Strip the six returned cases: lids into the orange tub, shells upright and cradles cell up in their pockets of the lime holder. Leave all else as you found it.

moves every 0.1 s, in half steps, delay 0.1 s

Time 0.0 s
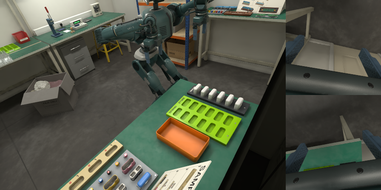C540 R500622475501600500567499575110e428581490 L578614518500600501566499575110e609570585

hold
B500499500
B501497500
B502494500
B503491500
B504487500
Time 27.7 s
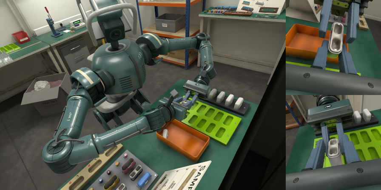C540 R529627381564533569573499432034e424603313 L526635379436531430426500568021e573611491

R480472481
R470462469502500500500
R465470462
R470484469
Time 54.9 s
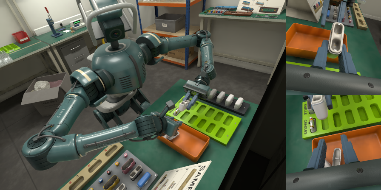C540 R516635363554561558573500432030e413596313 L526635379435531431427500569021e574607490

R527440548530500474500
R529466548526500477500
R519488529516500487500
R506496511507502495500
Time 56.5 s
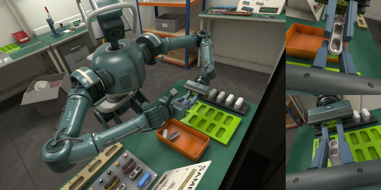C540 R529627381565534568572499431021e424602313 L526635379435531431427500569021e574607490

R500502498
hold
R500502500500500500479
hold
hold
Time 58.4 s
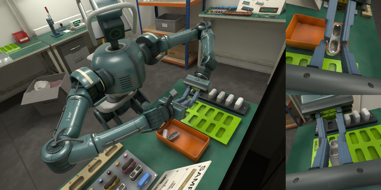C540 R529628381566534568572499431017e424602313 L528633381441553439428500569029e573593488

hold
hold
hold
hold
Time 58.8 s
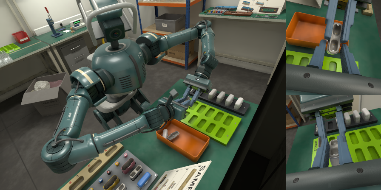C540 R529628381565534568572499431017e424602313 L528633382442554439428500569029e573593488

hold
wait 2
R500498500
R502494502 L498504500
R503490504 L498508498
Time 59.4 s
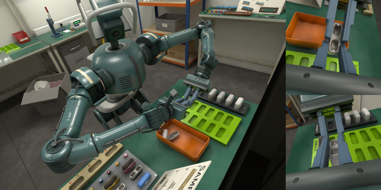C540 R529628381565534568572499431017e424602313 L528633382442554439428500569021e573593488

R505482505 L495514497502500500500
R505476507 L495520495
R505480505 L495516495
R505480505 L497514496
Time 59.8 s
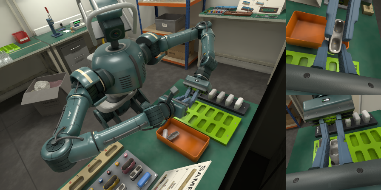C540 R529625382565534568572499431017e425601313 L527635381442554439428500569021e574593487

R505478505 L495516497
R503482504 L497512496
L498506498
hold
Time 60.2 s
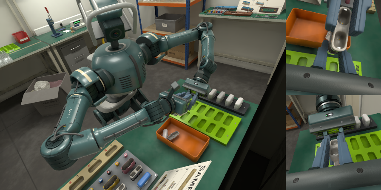C540 R530621383565534568572499431017e426598313 L527638380442554439428500569021e574594485

hold
hold
R500506498472486470500 L520512523
R497510496443470441500 L541528546503500495500e492512546
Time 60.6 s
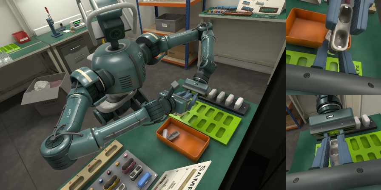C540 R530620383566534568573497431017e426598313 L527638381442554439428500569021e574595485

R495512495430464427500e492540501 L555538569512498488500e485496564
R495512493430462427500 L558538583521498480500
R493512495430462427500 L554532584524498477500
R495512495428464426500 L548528577526498477500
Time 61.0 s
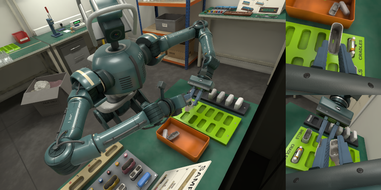C540 R529623382565534568568433468017e425606313 L538645395448565444427500568021e571595497

R495512495428464426500e492536503 L540524564523498480500
R495512495433464431500e492534503 L529518550520498484500
R497508496458476457500e496522503 L515510528
R500504498482490481500e498508500 L506504511505500495500
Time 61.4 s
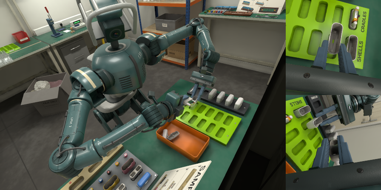C540 R528625381565534568527406521017e424614313 L545650407458578454426500567021e568593506

hold
hold
R498504498472486470500 L498510498498500502500
R495510495443470441500 L498520498
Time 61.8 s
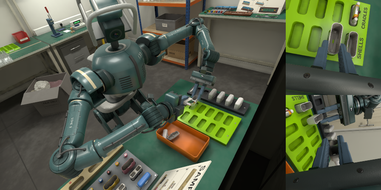C540 R528625381565534568521406526017e424615313 L545650408459579455426500568021e568593506

R495514495430464427500 L498528500
R495512495430462427500e495530507 L500530500
R495510495430462427500e495526507 L500526500
R495510495433464431500e495524507 L500518500500500500510
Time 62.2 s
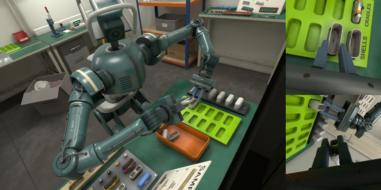C540 R527628379565534568465434566017e422622315 L545656408458578454426500567021e568595506

R497508496457478455500
R500502500483492483500
R500500500
R500500500500500500500
